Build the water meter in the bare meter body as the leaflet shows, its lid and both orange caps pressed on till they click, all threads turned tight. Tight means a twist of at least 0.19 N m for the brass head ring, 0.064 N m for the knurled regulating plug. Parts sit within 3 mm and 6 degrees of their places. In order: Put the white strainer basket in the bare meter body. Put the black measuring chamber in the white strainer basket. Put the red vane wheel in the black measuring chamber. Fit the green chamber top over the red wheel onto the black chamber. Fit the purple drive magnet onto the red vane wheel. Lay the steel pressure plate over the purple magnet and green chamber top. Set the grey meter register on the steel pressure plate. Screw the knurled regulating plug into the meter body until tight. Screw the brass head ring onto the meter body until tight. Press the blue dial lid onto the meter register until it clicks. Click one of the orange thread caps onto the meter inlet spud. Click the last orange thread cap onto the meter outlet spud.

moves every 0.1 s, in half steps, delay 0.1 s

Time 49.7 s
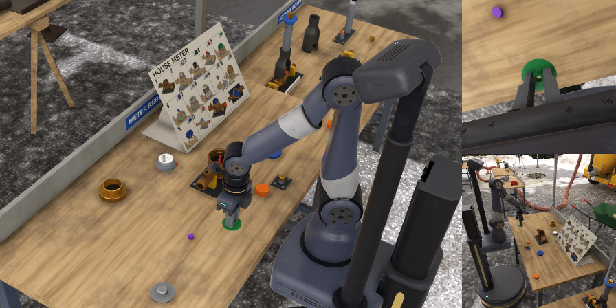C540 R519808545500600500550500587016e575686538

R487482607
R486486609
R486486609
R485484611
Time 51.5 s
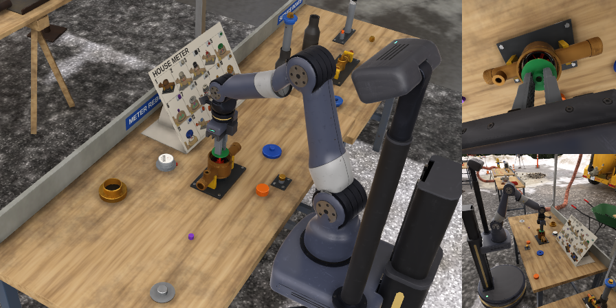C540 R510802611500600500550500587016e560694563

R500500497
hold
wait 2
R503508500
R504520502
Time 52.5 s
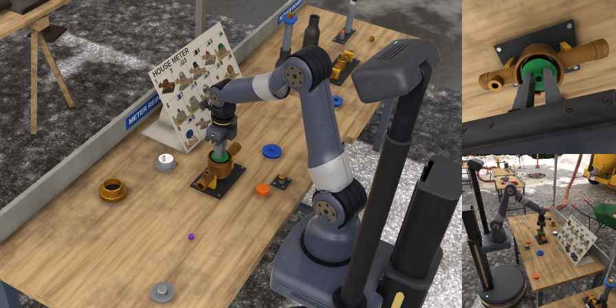C540 R510807611500600500550500587017e558695565

R503534497
hold
hold
R503516497
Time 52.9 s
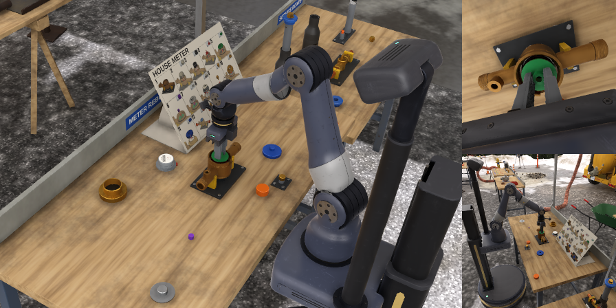C540 R510807611499600502550499587017e558695565

R503498497
R503482497
R502468499
R500474500
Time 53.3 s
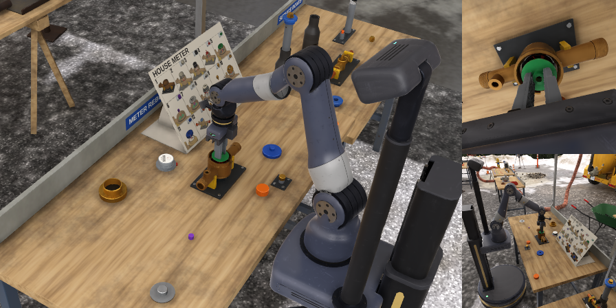C540 R510806611500600500550500587016e559695564

R500490500
hold
hold
R502510499499500498500
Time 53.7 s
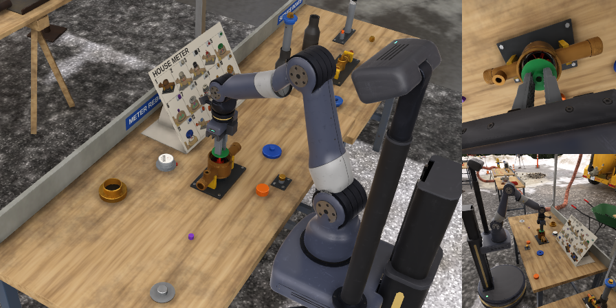C540 R510802611500600500550500587016e560694563

R502520499499500496500
R500520500
R500518500
R503520500
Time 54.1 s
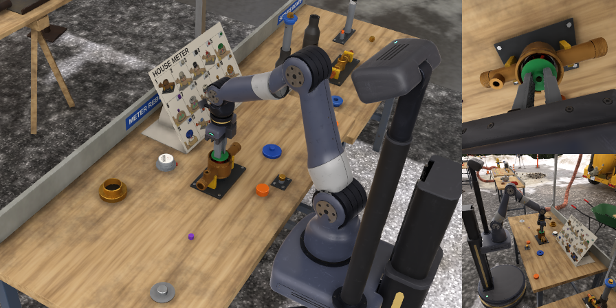C540 R510806610502600499550499587016e558695565

R503522500
R503530500
R503536500
R504536499
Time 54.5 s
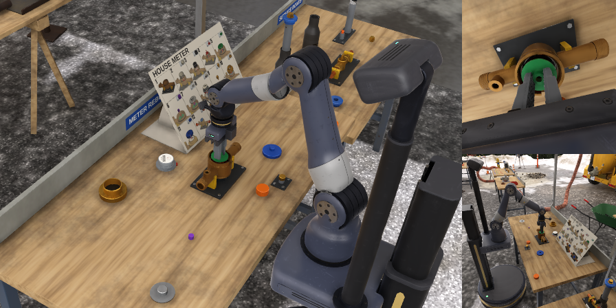C540 R510807610501600501550499587016e558695565

hold
hold
R504520499
R504502499
R504484499
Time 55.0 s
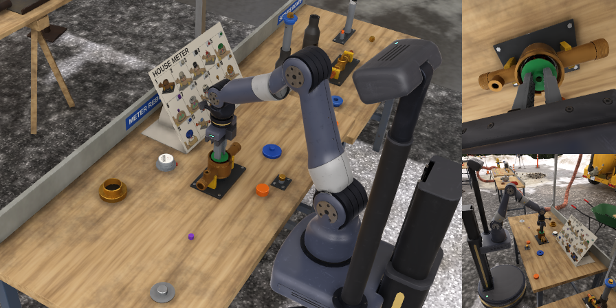C540 R510807610501600500550499587016e558695565

R502470499
R500474500
hold
hold
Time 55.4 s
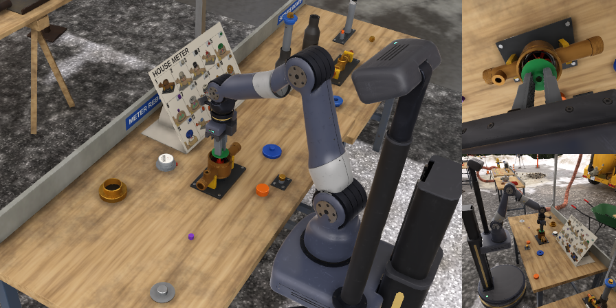C540 R510803610502600499550499587016e559694564

hold
R503508500
R503518500500500503500
R503520500
R502520499
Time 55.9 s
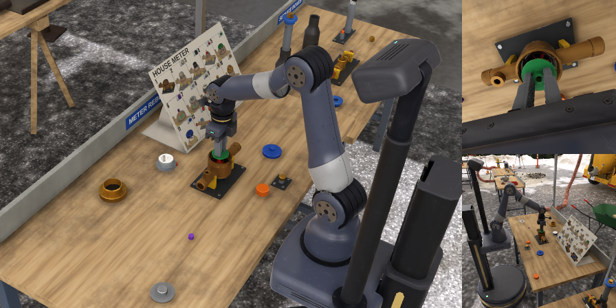C540 R510805611501600499550500587016e559695564

R500520500
R500522500
R502530499
R503536500
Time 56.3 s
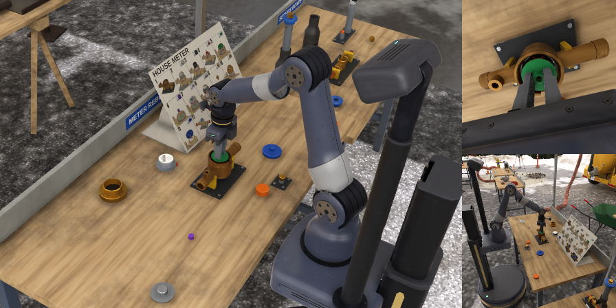C540 R510807611500600500550500587016e558695565

hold
hold
R502518499
R502502499
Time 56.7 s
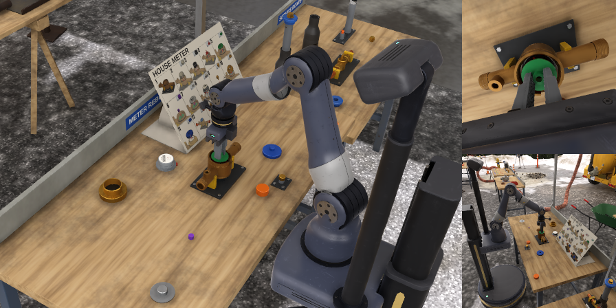C540 R510807611500600501550500587016e558695565

R503484500
R503470500
R502476499
hold
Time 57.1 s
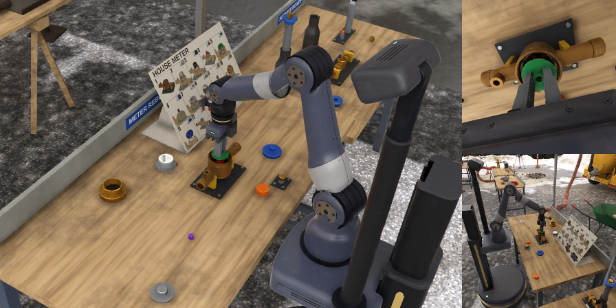C540 R510804611501600499550500587016e559695564

hold
hold
R486496509
R473494517
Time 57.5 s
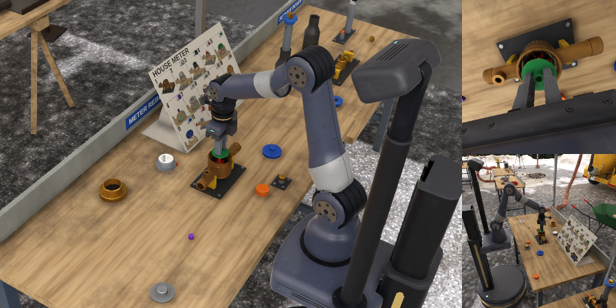C540 R510803611501600499550500587016e560694564

R467496519
R470496517
R482496510
hold
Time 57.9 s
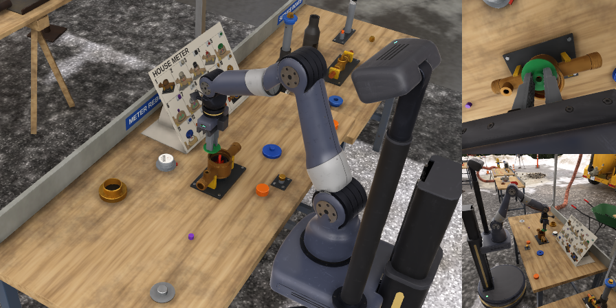C540 R503802615501600499550500587016e556697567

hold
R516504495
R530508489
R535510486
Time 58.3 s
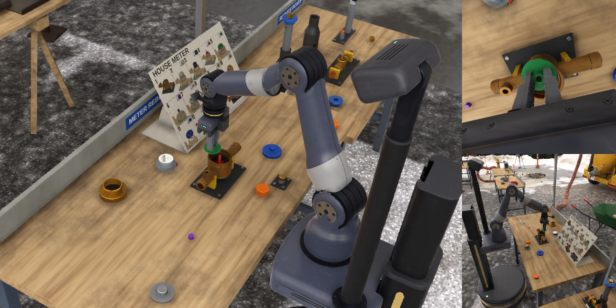C540 R505802614501600499550500587016e556697566

R531514487
R521516494
R507516499
R502514499
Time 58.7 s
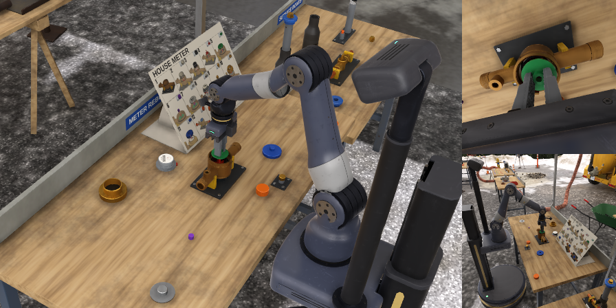C540 R510805612501600499550500587016e559695565

R500510497
R500506497
R502504496
R502502493
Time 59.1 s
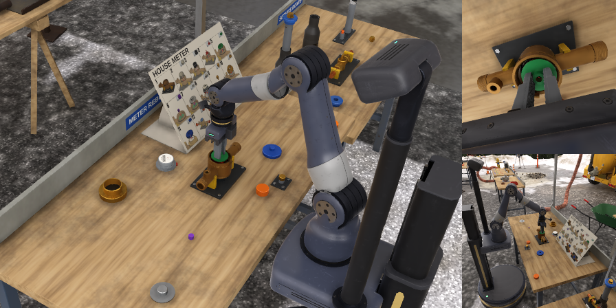C540 R510808612501600499550500587016e558696566

R502502493
R502500496
hold
hold
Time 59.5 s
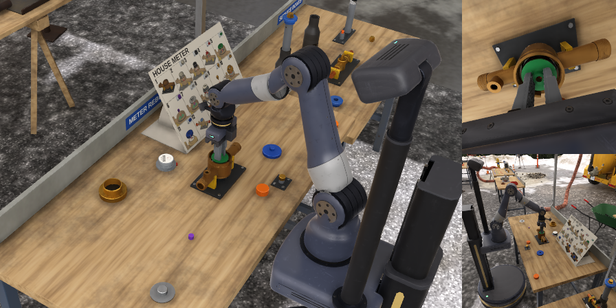C540 R510808611501600499550500587016e558696566

hold
R502508499
R502514499
R500516500
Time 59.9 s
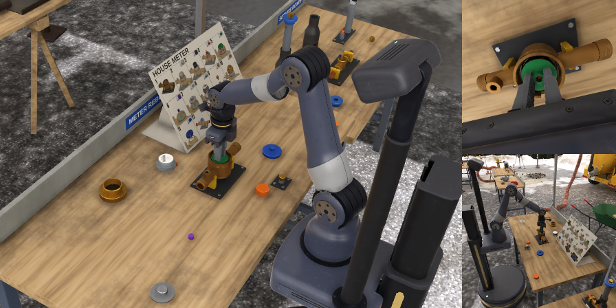C540 R510809610501600499550500587016e557696566

R500514500
hold
hold
R503500500
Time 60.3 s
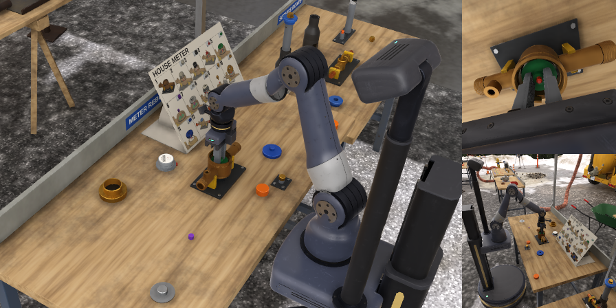C540 R510811610501600499550500587016e556697567

R503500500500500500512
hold
hold
hold
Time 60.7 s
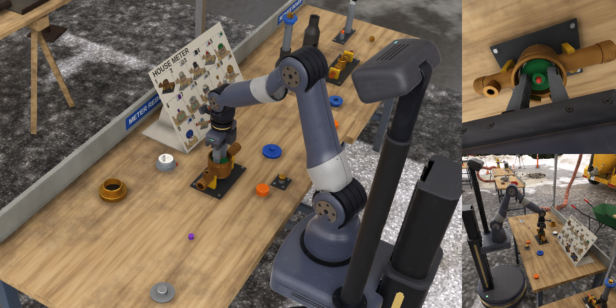C540 R510811611501600499550500587028e556697567

hold
hold
R500478497
R498456488
R489458458
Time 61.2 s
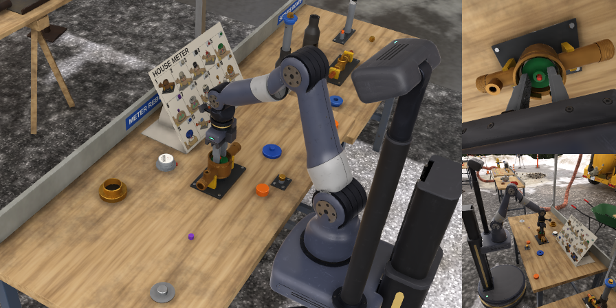C540 R510808610501600499550500587028e557696566

R478474425500500500507
R472492406
R470504400
R470510398
